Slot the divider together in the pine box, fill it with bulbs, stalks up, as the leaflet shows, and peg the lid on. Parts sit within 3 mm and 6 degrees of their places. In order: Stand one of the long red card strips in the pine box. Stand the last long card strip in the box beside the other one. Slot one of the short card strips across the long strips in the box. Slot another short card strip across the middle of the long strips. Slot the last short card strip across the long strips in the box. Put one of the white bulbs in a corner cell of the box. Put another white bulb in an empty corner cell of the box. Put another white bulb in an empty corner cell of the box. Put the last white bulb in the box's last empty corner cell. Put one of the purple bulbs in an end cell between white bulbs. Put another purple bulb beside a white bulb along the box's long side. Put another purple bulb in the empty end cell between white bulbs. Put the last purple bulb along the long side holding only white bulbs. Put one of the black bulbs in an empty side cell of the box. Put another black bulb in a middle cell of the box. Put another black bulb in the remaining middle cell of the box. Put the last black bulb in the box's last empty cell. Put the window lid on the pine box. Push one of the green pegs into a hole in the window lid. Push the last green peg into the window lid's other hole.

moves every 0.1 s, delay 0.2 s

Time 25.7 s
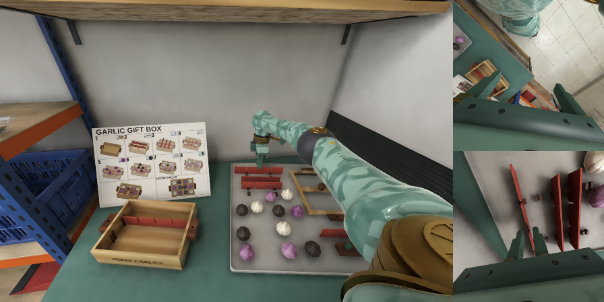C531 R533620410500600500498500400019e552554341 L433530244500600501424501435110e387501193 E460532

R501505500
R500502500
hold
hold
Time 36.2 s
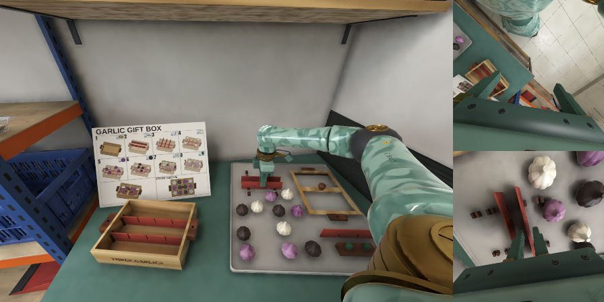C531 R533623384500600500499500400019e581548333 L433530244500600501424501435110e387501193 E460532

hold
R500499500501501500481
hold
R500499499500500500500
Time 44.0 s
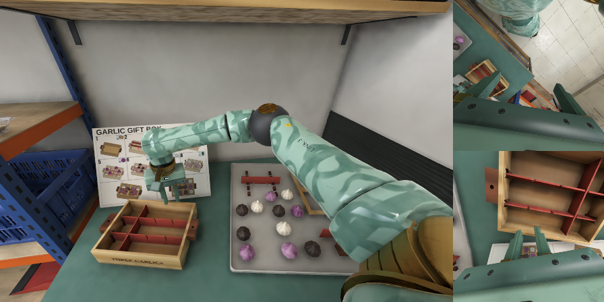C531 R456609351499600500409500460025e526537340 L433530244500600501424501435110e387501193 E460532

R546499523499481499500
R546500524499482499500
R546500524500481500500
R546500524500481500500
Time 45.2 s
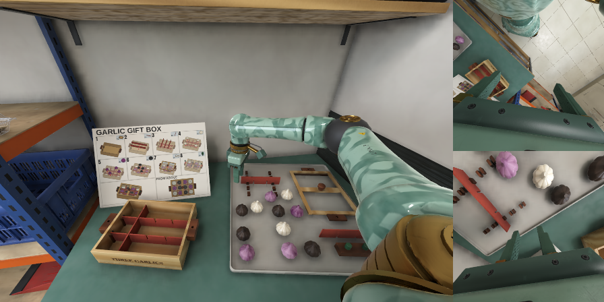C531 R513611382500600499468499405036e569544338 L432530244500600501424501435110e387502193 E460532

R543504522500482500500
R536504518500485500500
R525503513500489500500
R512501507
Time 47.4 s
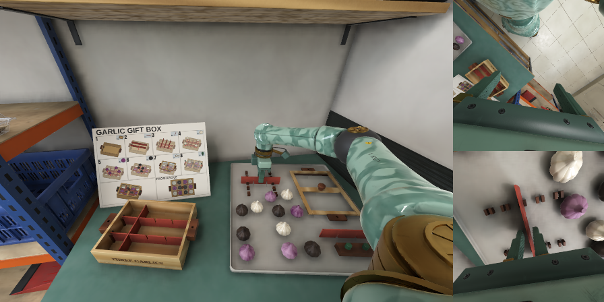C531 R533624393500600500499500400019e574550336 L432530244500600501424501435110e387502193 E460532

R500500500
hold
hold
R500492500
R500482499
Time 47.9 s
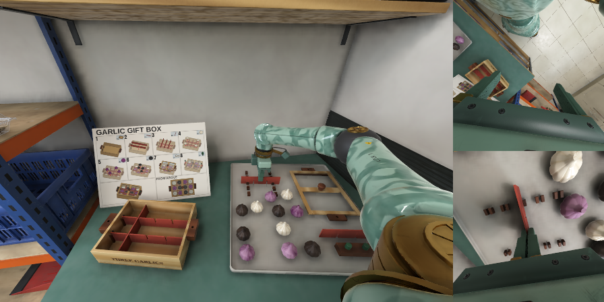C531 R533624393500600500498500400002e573550336 L432530244500600501424501435110e387502193 E460532

R499469498
R495461496500502500500
R483465487500506500500
R470474478500510500500
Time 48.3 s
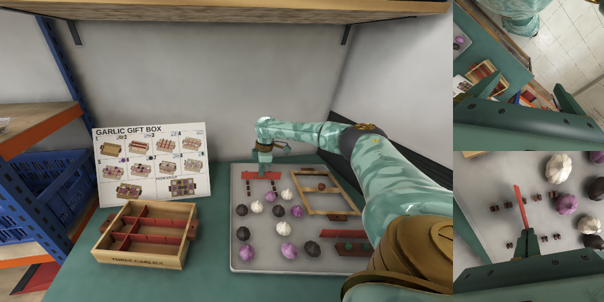C531 R532613393500600501498501400002e576546336 L432530244500600501424500435110e387502193 E460532

R461484471499513500500
R457490467499514500500e490492504
R455494466499515500500e485492506
R454494466499515500500e481493507
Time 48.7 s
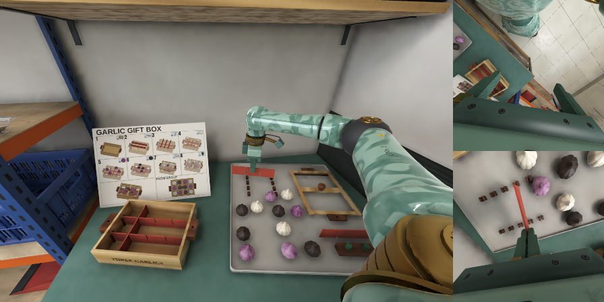C531 R518605382501600501481501402002e574543336 L432530244500600501424500435110e387501193 E460532

R453495466499515501500e476493508
R453496467500515500500
R453496470500515500500
R452497471500515500500
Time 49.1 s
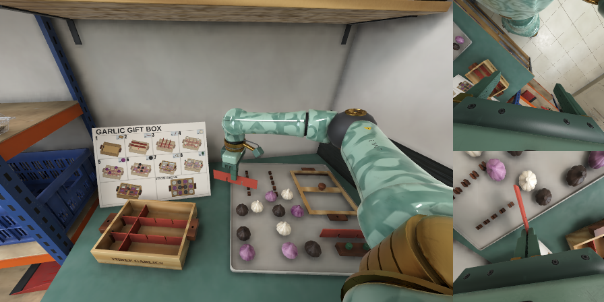C531 R499603368501600500460501408002e565539340 L433530244500600501424500435110e387501193 E460532

R451498473500515501500
R450499474500516501500
R450500476500516501500
R449501478500515501500
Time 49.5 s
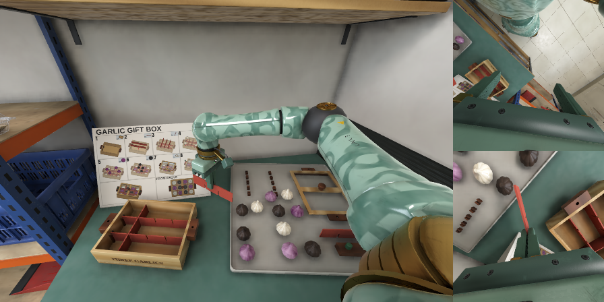C531 R478602356501600500440501420002e548537342 L433530244500600501424500435110e387501193 E460532

R448502480500515501500
R447502482500515500500
R448502482501515500500
R448503483501515501500
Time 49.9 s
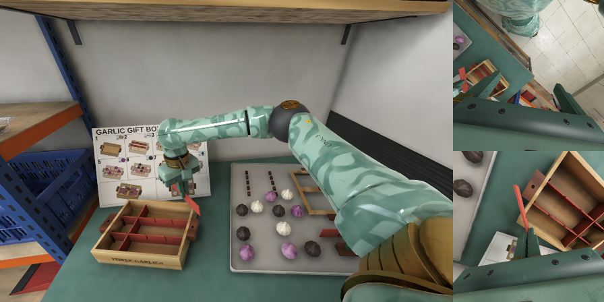C531 R457603348501600499424500435002e527536340 L433530244500600501424500435110e387501193 E460532

R448503483501515501500
R452503485500513501500
R463503488500510501500
R475502493501507501500
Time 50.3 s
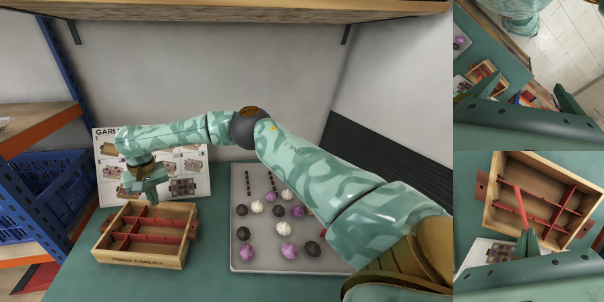C531 R436605340502600499412501452002e506538331 L433530244500600501424500435110e387501193 E460532

R488500497
hold
R501499500500500501500
hold
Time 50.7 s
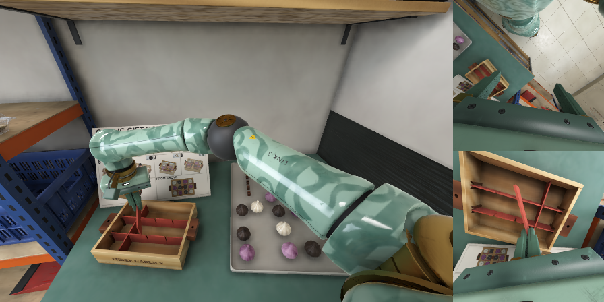C531 R429605338501600500409501458002e499539327 L433530244500600501424500435110e387501193 E460532

hold
B500501500
B499507493
B498518481
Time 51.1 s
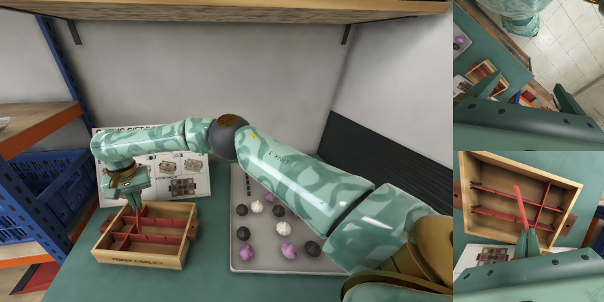C531 R429605338500600500409500458002e500539327 L433530244500600501424500435110e387501193 E460532

B497529468
B496539458
B495545452
B495546450
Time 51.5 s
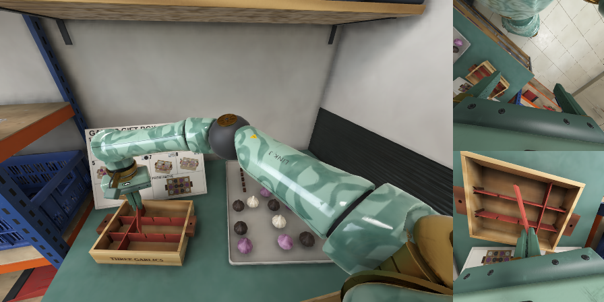C531 R429605338500600500409500458002e499539327 L433530244500600501424500435110e387501193 E460532

B495544453
B496537460
B497527471
R501500501 B498514485
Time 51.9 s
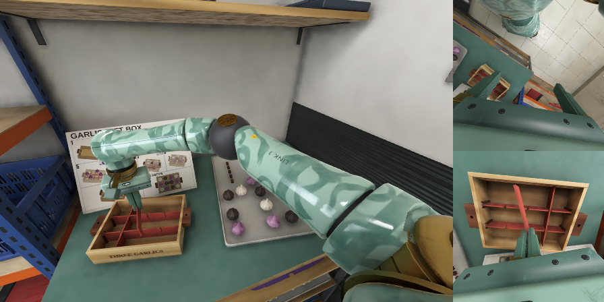C531 R429605338500600500409500458002e500539328 L433530244500600501424501435110e387501193 E460532

hold
hold
hold
hold
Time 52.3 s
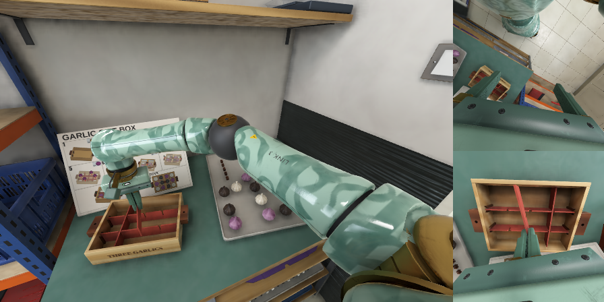C531 R429605338500600500409500458002e499539327 L433530244500600501424500435110e387501193 E460532

hold
hold
R499502499
R497505498
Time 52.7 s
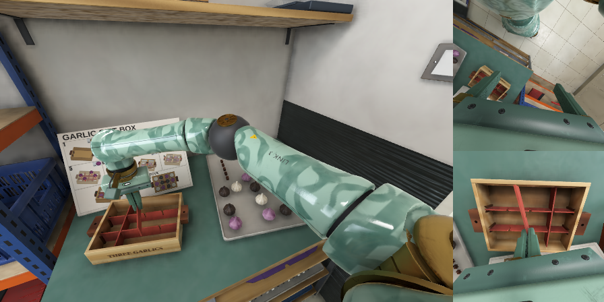C531 R429605338500600500409500458002e500539327 L433530244500600501424501435110e387501193 E460532

R497506498
R499504499
R501502499
R501501499
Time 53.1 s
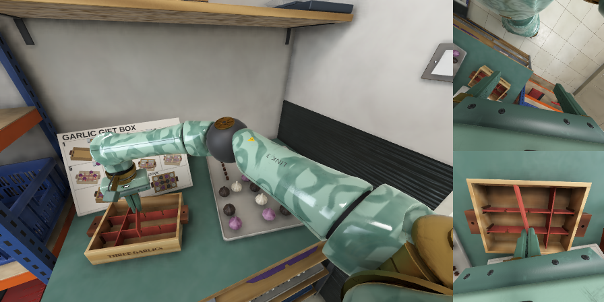C531 R428607338500600500409500458002e498540327 L433530244500600501424501435110e387501193 E460532

hold
hold
hold
R501504500499500500500
R501508499498500500500
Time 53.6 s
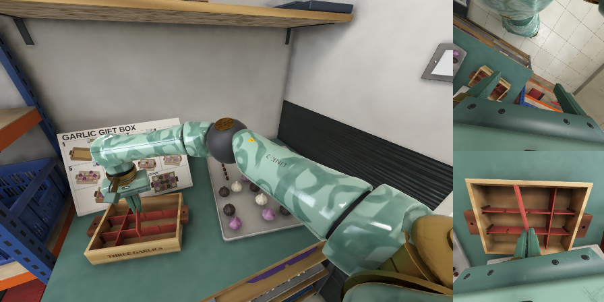C531 R428608338500600500409500458002e499541327 L433530244500600501424501435110e387501193 E460532

R501510499498502500500
R500509499500505500500
R500507500500510500500
R501505500500514500500
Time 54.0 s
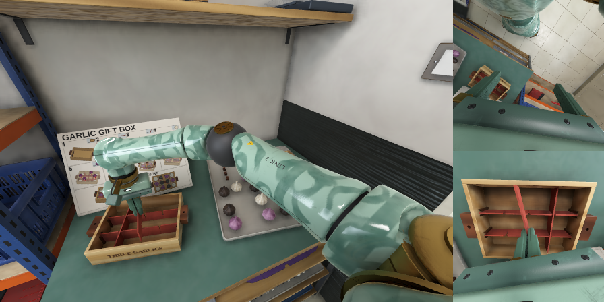C531 R428612338500600498408499461002e498543327 L433530244500600501424501435110e387501193 E460532

R501504500500515500500
R501506500500513500500
R500511499500508500500
R500517499
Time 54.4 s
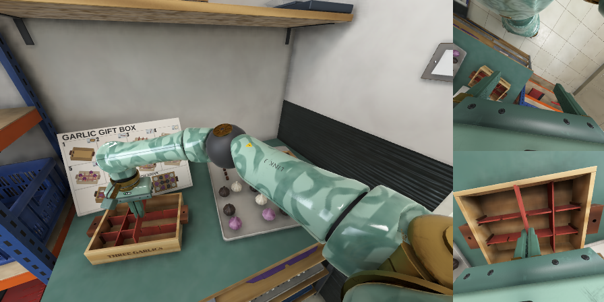C531 R428614338500600497402500480002e498544326 L433530244500600501424501435110e387501193 E460532

R500519500
R501517500
R501513499
R500510499
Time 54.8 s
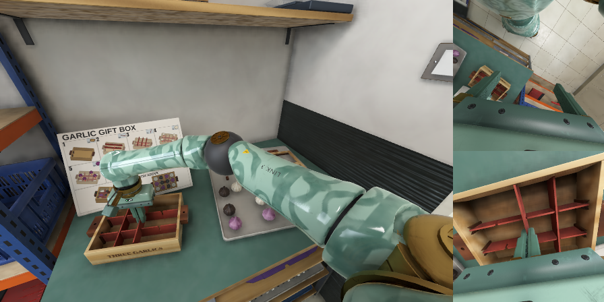C531 R428621338500600497402500482002e497548325 L433530244500600501424501435110e387501193 E460532

R500505500
hold
hold
R501501500499500500511
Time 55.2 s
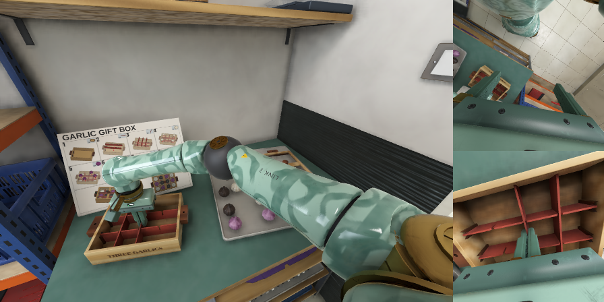C531 R428624338500600498402500482002e497550325 L433530244500600501424501435110e387501193 E460532

hold
hold
hold
R500498499
R500492499
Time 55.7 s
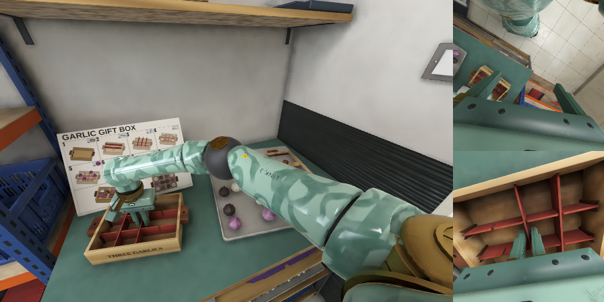C531 R428624338500600498402500482013e497550325 L433530244500600501424501435110e387501193 E460532

R501483500
R505470501500499500500
R511464502500497500500e514474511
R526470506500492500500
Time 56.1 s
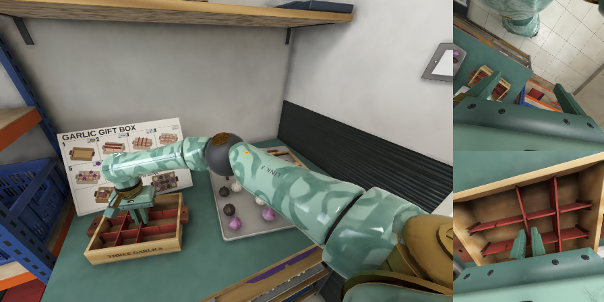C531 R429618338500600498402499482013e499546327 L433530244500600501424501435110e387501193 E460532

R543483510500487500500
R553492512500484500500
R555495513500483499500
R555496512499483499500
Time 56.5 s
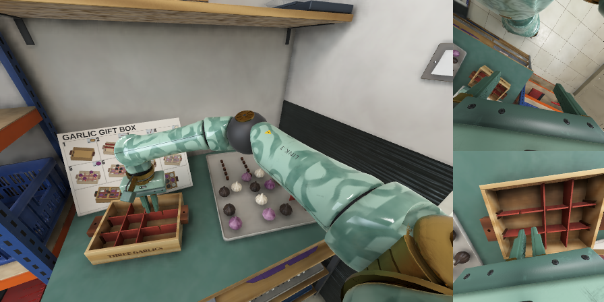C531 R444609341499600499406499466013e515538336 L433530244500600501424501435110e387501193 E460532

R555496512499483499512
R556497513500483499500
R556497513500483499514
R556498512500483499500
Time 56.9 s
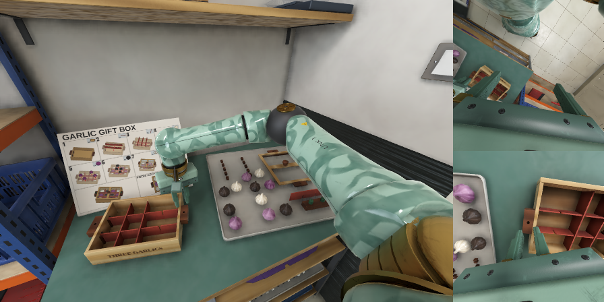C531 R466607347500600499417499444025e537538342 L433530244500600501424501435110e387501193 E460532

R555498512499483499500
R555499512499483500500
R556500512500484500500
R556501512500484499500
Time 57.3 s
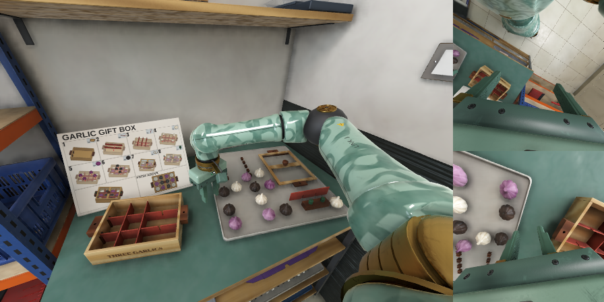C531 R489607352500600499433499426036e559539341 L433530244500600501424501435110e387501193 E460532

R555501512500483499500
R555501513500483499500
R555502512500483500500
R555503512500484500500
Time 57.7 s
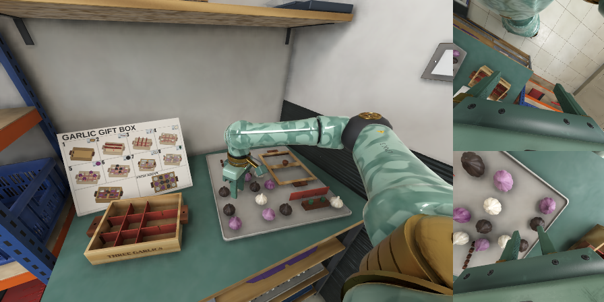C531 R512607358500600499452500412036e579542334 L433530244500600501424501435110e387501193 E460532

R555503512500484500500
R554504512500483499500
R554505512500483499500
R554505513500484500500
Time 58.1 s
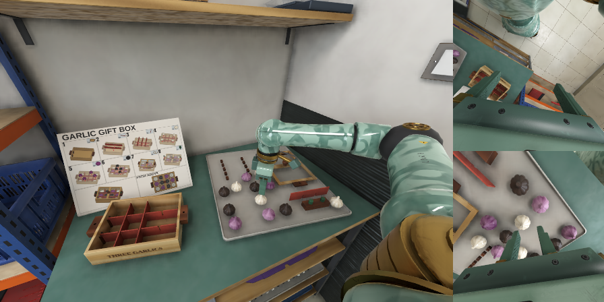C531 R534609363500600499475499403036e595544324 L433530244500600501424501435110e387501193 E460532

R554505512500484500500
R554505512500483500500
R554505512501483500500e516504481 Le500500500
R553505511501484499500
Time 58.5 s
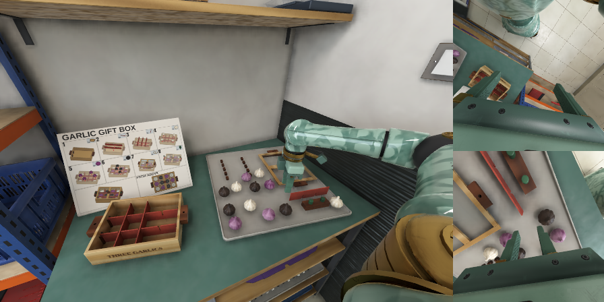C531 R557611369499600499499499400036e604544315 L433530244500600501424501435110e387501193 E460532

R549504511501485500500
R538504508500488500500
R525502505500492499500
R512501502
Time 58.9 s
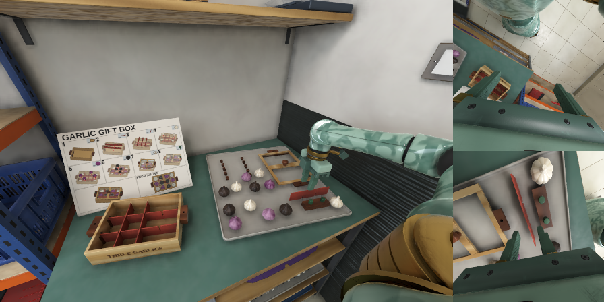C531 R576613373499600500520500402036e609545309 L433530244500600501424501435110e387501193 E460532

R503501501
hold
hold
hold
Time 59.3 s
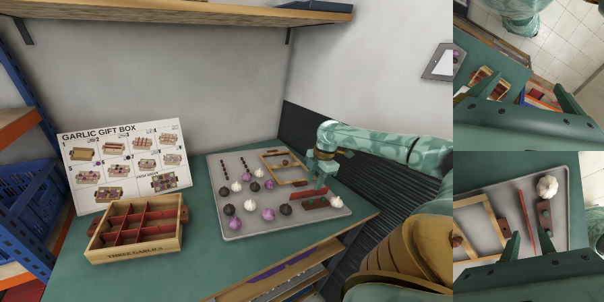C531 R579614374500600500523500403036e609545309 L433530244500600501424501435110e387501193 E460532

R499505499500500500483
R498511499
R498515499
R498516499
R499515499
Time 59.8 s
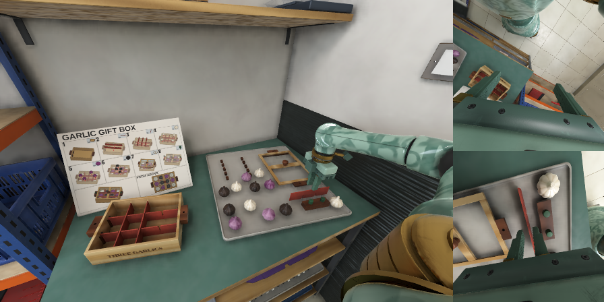C531 R579618374500600500523500403019e608545310 L433530244500600501424501435110e387501193 E460532

R500512499
R500508499
R500504499
hold
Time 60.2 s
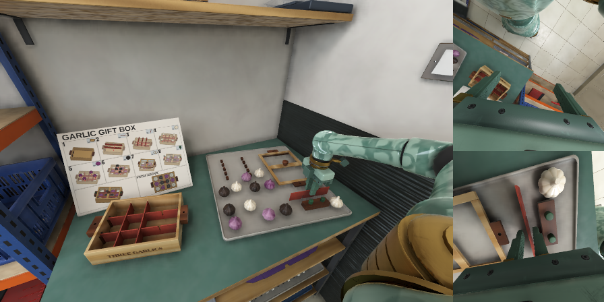C531 R578623374500600500523500403019e607545311 L433530244500600501424501435110e387501193 E460532

R500500500
R500500500500500500481
hold
hold
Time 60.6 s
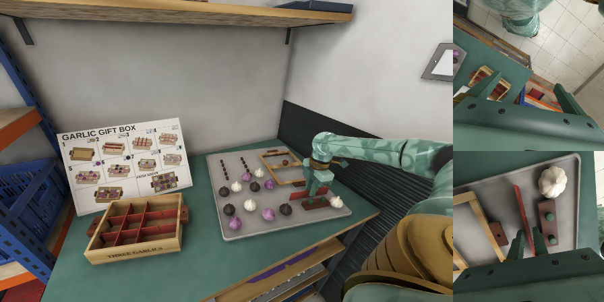C531 R578624374500600500523500403007e607545311 L433530244500600501424501435110e387501193 E460532

hold
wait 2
R501492500
R500482500
R498470499500501500500
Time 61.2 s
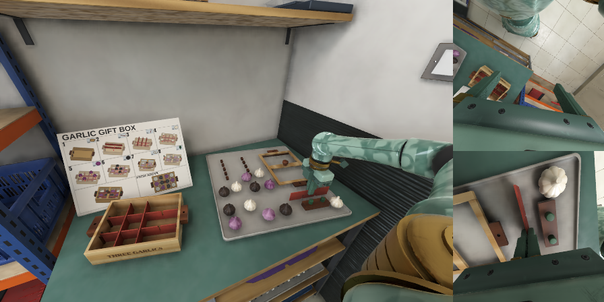C531 R578623374500600500523500403002e607545311 L433530244500600501424501435110e387501193 E460532

R493463498500502500500e505500494
R479467495500506500500e501500499
R463476491500510500500e495500507
R452486489499513500500
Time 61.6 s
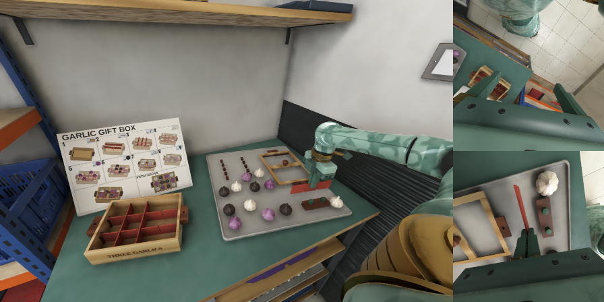C531 R577611373500600501520501402002e609545309 L433530244500600501424500435110e387501193 E460532

R447492488499515500500
R446494487500515500500
R446494487500515501500
R446494487500515501500
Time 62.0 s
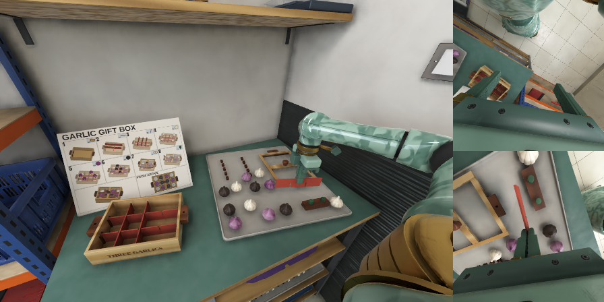C531 R557605368501600500501500400002e604544315 L433530244500600501424500435110e387501193 E460532

R447495487500515501500
R447496487500515500500
R447497487500516501500e470494524
R447497487500516501500
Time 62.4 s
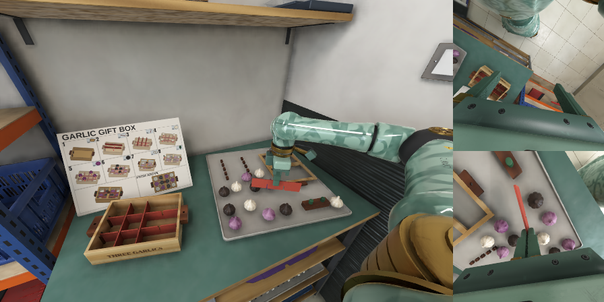C531 R535603363500600500479500402002e594543325 L433530244500600501424500435110e387501193 E460532

R447497488500515500500
R447499487500515500500
R447500487500515501500
R447501487500515501500
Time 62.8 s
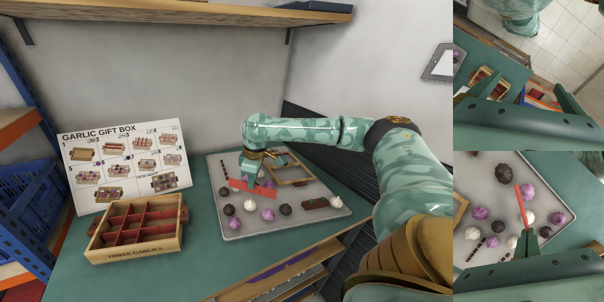C531 R512602358501600500458500409002e578541335 L433530244500600501424500435110e387501193 E460532

R447501487500516501500
R446502487500516501500
R447502487500515501500
R447503487500515501500e449493504
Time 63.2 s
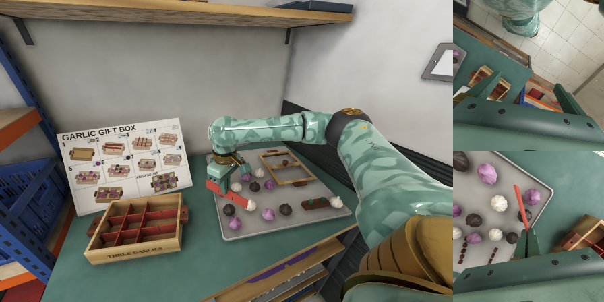C531 R490603352500600500438500421002e558539341 L433530244500600501424500435110e387501193 E460532

R447503488501515501500e448495501
R447503488501515500500e447497497
R447504487501515500500
R448504488501515501500
